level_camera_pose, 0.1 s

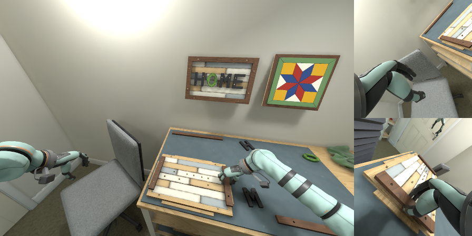R 240 572 319, -2 100 -2, -98 -1 19, 21, tips 13 22 104, 18 56 105, 3 56 105. L -370 413 277, -1 100 0, -17 0 -98, 41, tips 13 -12 105, 18 -66 105, 3 -66 106. Base. Head 0 27. Camera 621, 0 54 84, 100 0 0
R560643330498600498402499519021t500500500i500500500m500500500 L408603319499600500483500402041t500500500i500500500m500500500 B500500500 E500500

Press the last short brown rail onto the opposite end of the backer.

R560644330498600498402499519007t501513497i499492497m500496499 L408603319499600500483500402042
